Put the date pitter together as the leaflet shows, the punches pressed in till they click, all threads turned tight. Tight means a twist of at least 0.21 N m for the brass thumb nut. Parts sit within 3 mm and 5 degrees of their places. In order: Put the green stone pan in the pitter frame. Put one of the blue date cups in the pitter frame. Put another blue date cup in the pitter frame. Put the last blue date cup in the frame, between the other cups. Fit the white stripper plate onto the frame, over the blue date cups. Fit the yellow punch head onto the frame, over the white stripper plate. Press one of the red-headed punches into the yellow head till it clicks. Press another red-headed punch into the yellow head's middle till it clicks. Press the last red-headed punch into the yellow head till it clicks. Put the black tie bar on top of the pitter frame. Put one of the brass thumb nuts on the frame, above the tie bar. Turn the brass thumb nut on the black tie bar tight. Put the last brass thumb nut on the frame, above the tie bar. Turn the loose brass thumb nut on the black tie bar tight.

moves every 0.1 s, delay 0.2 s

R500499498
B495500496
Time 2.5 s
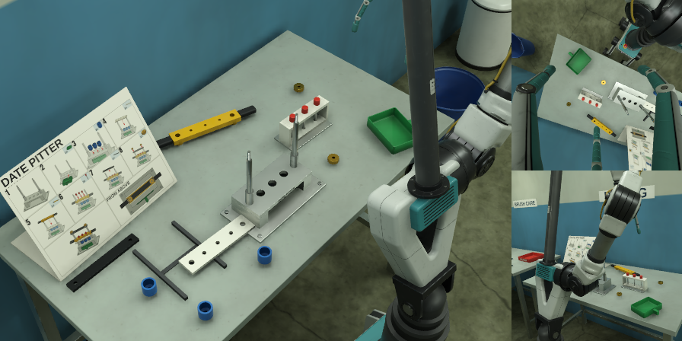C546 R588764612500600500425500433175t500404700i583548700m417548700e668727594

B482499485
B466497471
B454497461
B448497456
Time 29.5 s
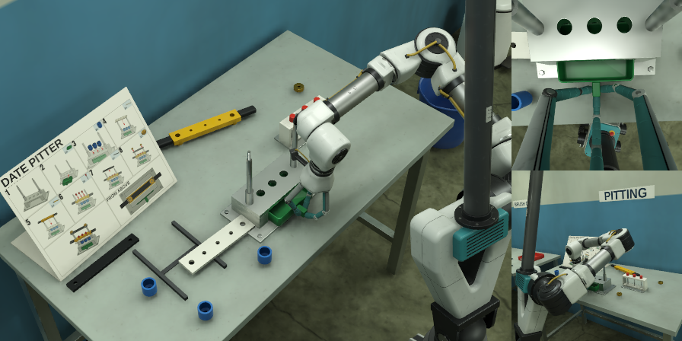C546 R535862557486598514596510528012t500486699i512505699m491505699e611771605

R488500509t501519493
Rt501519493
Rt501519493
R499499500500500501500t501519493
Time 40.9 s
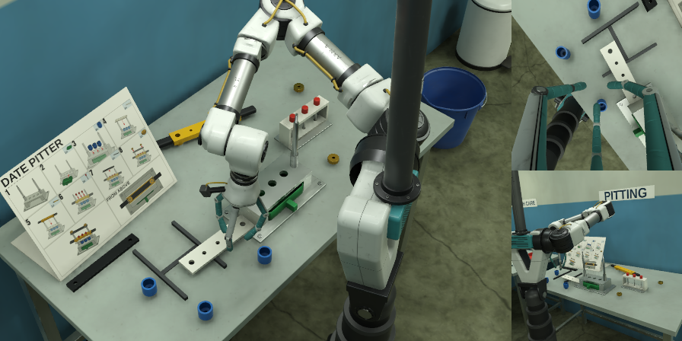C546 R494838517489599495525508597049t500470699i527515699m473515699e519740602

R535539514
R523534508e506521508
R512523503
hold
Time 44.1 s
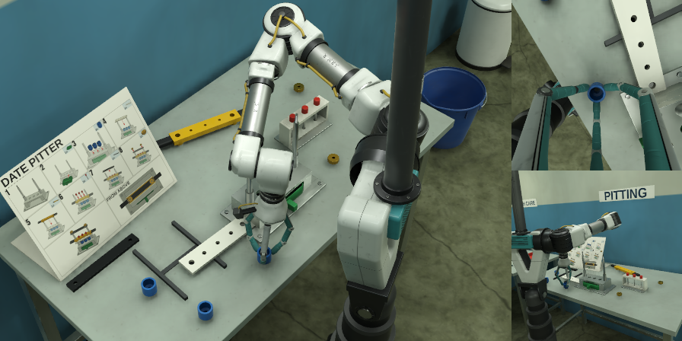C546 R510862524492599494514507599031t500477699i519510699m482510699e523758611

Rm509495498
hold
hold
R501488498
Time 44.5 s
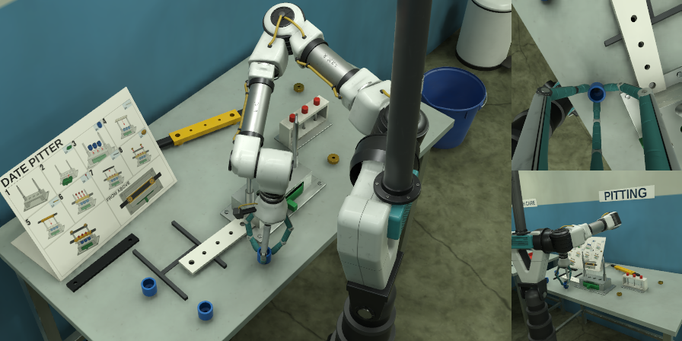C546 R510862524492599494514507599030t500478698i519511699m482511699e523758611

R501475498
R500457499e516472506
R500444499
R501435498
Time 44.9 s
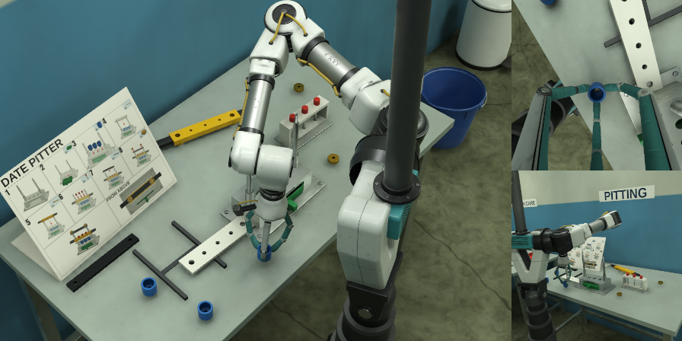C546 R510858524492600494514507599030t500478698i519511699m482511699e524756611

R501430498e528462507
R501429498e529464506
R500428500i491494498m510494497e531467506
R500430505e536473510
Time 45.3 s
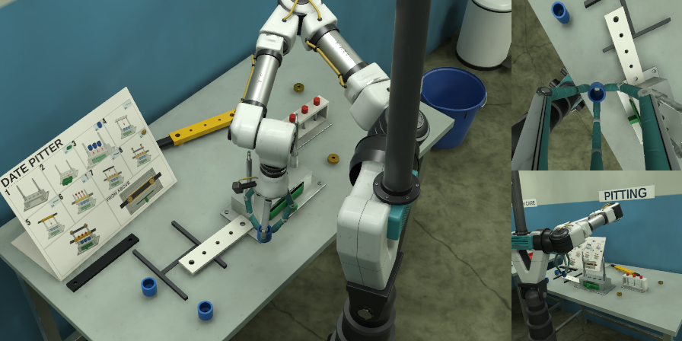C546 R510837524492599494514507599030t500478698i519511699m482511699e530744612

R500433514500499500500e542481513
R500444530500498500500e553496522
R499456545500496500500e561510528
R498467557500496500500e565522530
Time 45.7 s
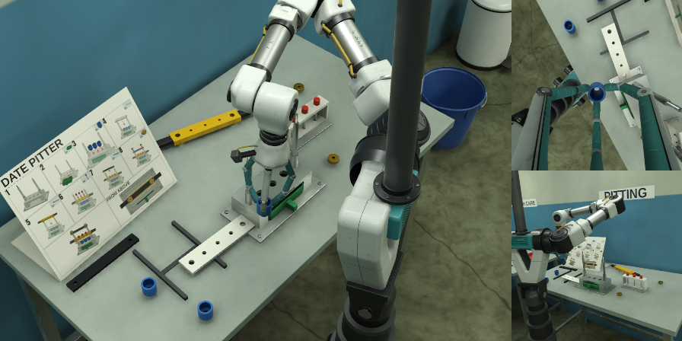C546 R510815527492599494514507599030t500478698i519511699m482510699e541734614

R497472563500495500500e564526526
R498475565501495499500e560526522
R498479564501495499500e555525517
R498495559501496500500e547527512
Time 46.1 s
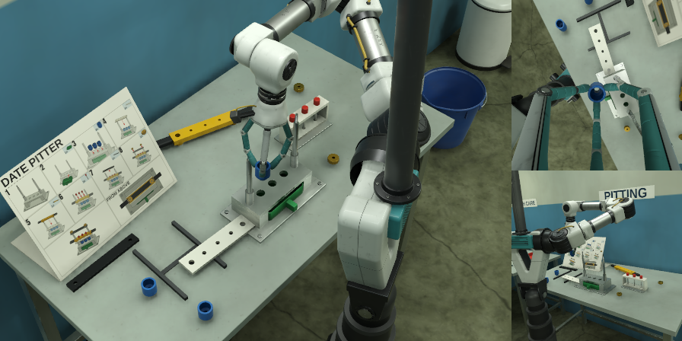C546 R509804545492599492509508599030t500478698i519511699m482510699e561738623

R498515550501497500500e540528510
R499538534501498500500
R499555517
R500565504
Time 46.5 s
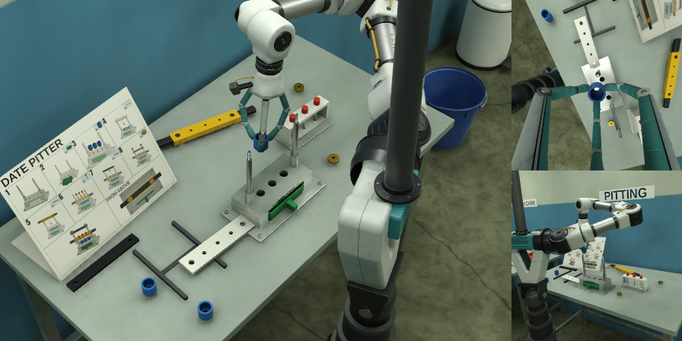C546 R508803565493599492504508600030t500478698i519511699m482510699e576746628

R500569499
R501568498e504522502
R501566498e504519502
R501556498
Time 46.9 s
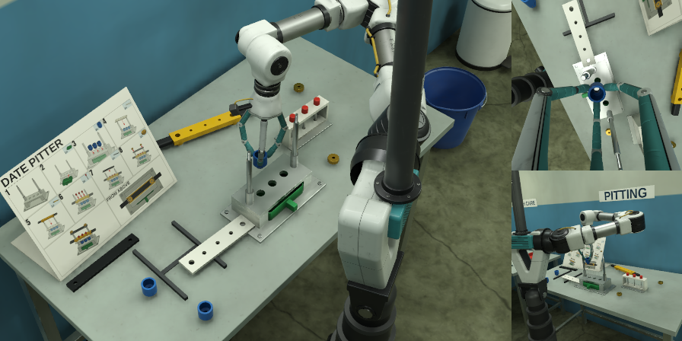C546 R508824568493600493504508600030t500478698i519511699m482510699e580755630

R501544498
R501526499
hold
R501503499
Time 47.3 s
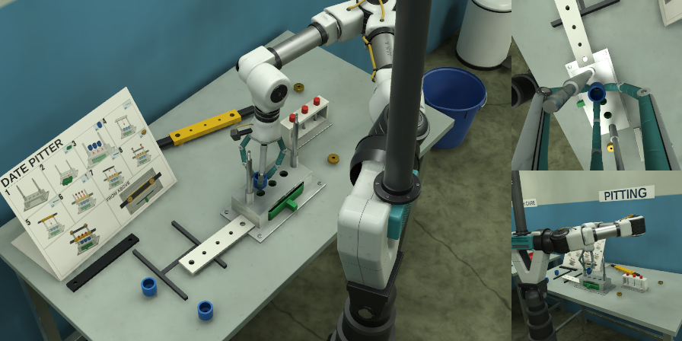C546 R508843568493599493504508600030t500478698i519511699m482510699e579760631

hold
hold
hold
hold
hold
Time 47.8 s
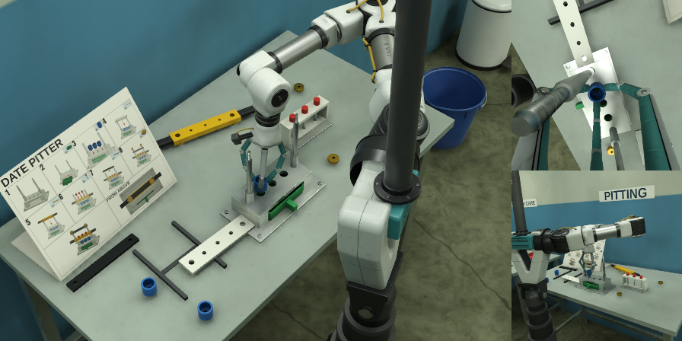C546 R508845568493599493504508600030t500478698i519511699m482510699e579762631

hold
R500503497503500500500
R500507496505500499500
R500512495
R499512497
R500509498
hold
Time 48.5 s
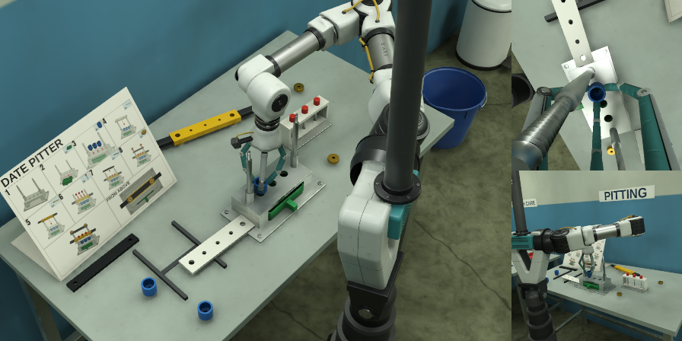C546 R508847567494600496504504600030t500478698i519511699m482510699e575761630

hold
hold
hold
Rt500503500i495497499m505497499
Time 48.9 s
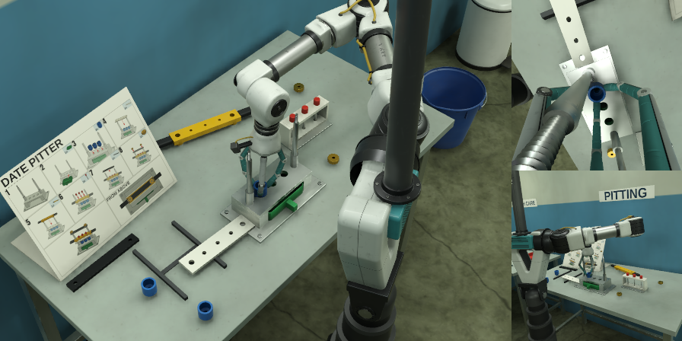C546 R508849567494600497504503600030t500478698i519511699m482510699e574762630

Rt500501500i500500501m500500501
Rt500499500i501500500m499501500
Rt500498499i501501499m499501499
Ri502501499m498501499
Rt500498500
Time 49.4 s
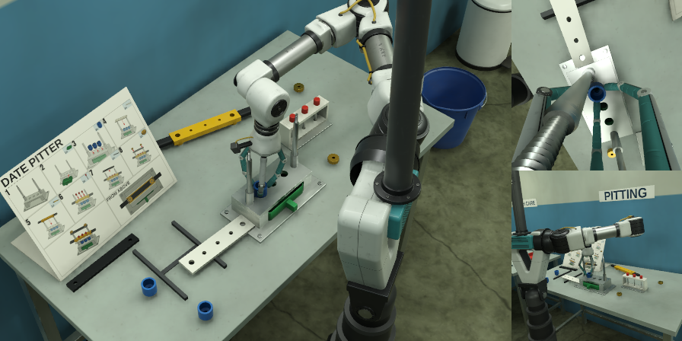C546 R508849567494600497504503600033t500477699i521512700m481512700e574762630

Ri502501500m498501500
Rt500499501m498501500
Rt500499501i501501500m498501500
Rt500499501
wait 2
R501488499t500496500i503502500m497502500
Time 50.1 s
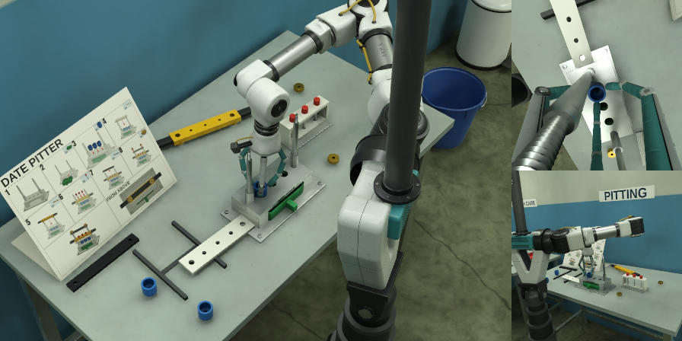C546 R508849567494600497504503600040t500474699i523513699m477514699e574762630

R501476499
R500458498
R500445498
R500436498e508479497
R500432498
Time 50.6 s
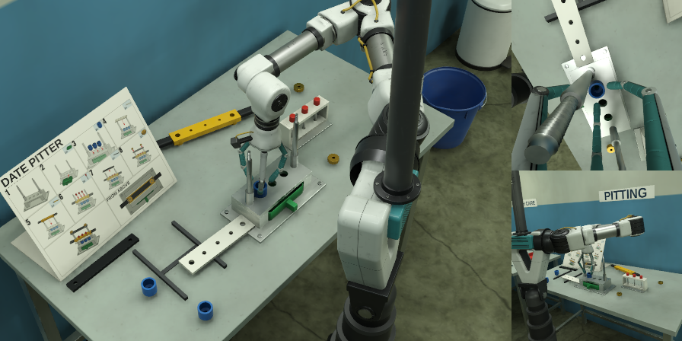C546 R508843567494600497504503600047t500470699i526515699m474515699e575760630

R499430495
R497433489
R491442474501501499500e472469490
R484453459502502498500e454462485
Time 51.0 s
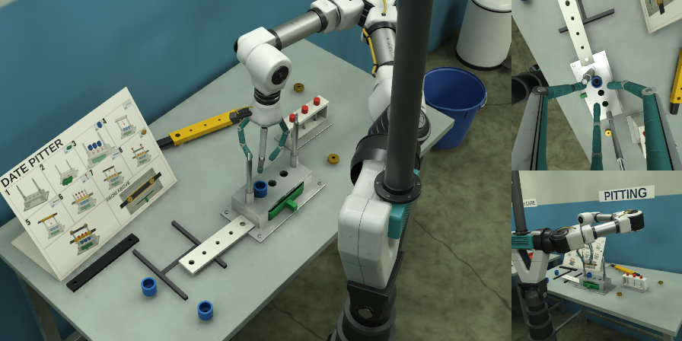C546 R508822567493600497504503600048t500470699i526515699m474515699e577753629

R479465446502503497500e440459478
R476474439502503497500
R476479437502503498500
R476481436502503498500
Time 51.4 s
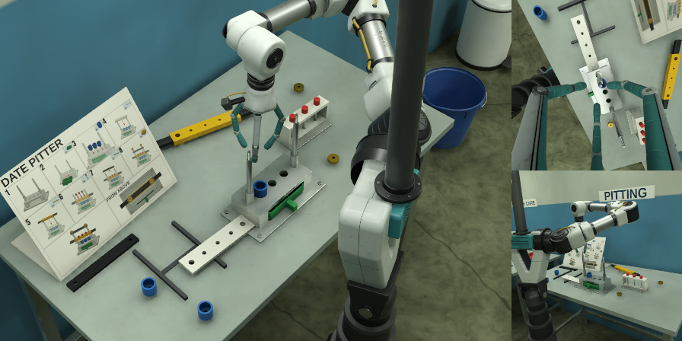C546 R504805557495600499506502600048t500470699i526515699m474515699e563741625

R476486435502504499500e440471458
R475494436501504499500e444475455
R477511439501504498500
R479527445501504498500
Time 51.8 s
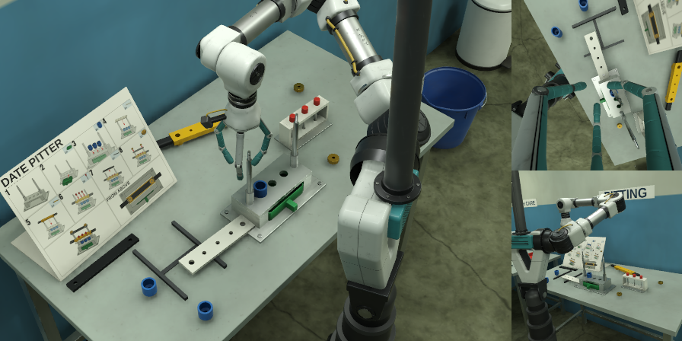C546 R496799537498600501509499600048t500470699i526515699m474515699e540729612

R481541450502504498500
R482548454502503499500
R484551456502503499500e455515460
R484552457502503499500e458517460
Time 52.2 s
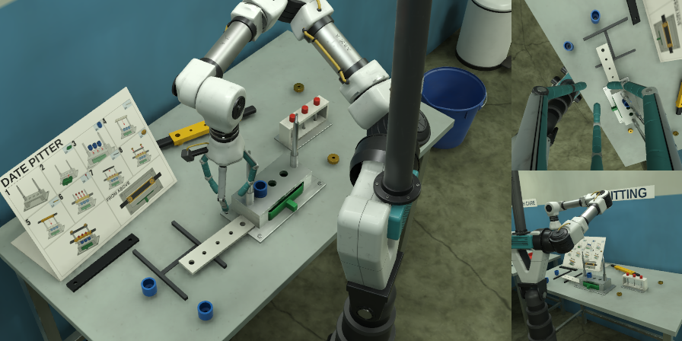C546 R488806518501600504514496599048t500470699i526515699m474515699e522726597

R484552457501503499500e460520457
R483552456501503499500
R484552456502503499500
R484553457502504499500
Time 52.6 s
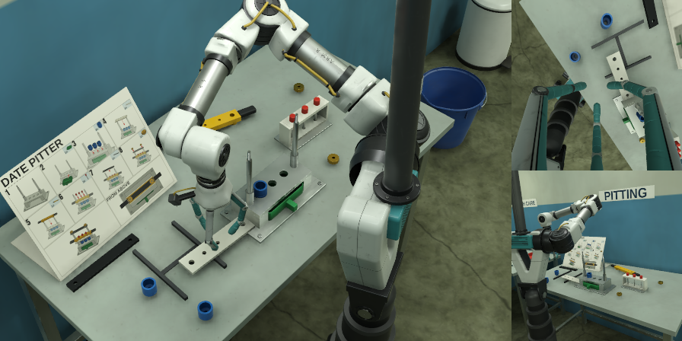C546 R483823504503600506517493598048t500470699i526515699m474515699e507731582

R485553460502503499500
R487553465501503499500
R491548475
R495540485
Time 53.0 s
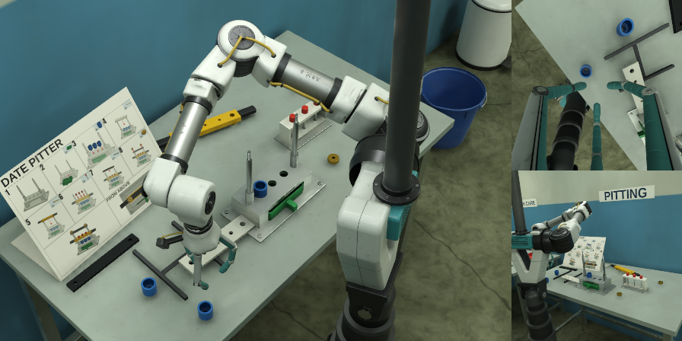C546 R478840490505599509521490597048t500470699i526515699m474515699e495740566

R499525493
R500512497500500501500
hold
hold
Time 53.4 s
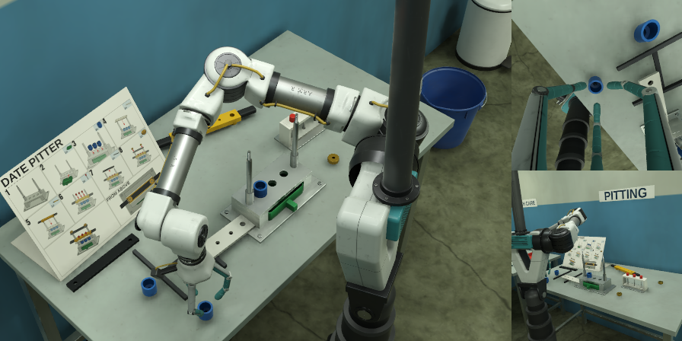C546 R475854484506599509523490597048t500470699i526515699m474515699e490750558

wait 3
R501504499
R501509500
R501514500
R501514500e498507497
